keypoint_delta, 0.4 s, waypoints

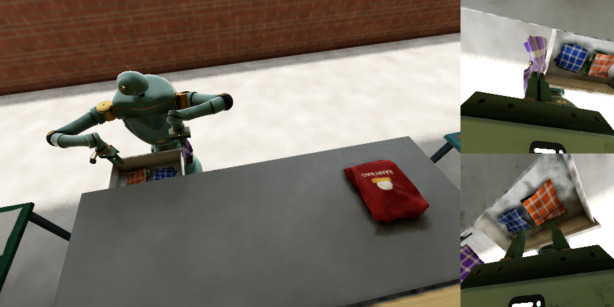R -712 1054 792, 21 98 2, -96 21 19, 48. L -313 984 857, 0 100 1, -99 0 -14, 3. Base. Camera 1955, -3 78 62, 100 4 0

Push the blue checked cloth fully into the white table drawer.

R547587521552463521562497496 L559500505506500498497500497
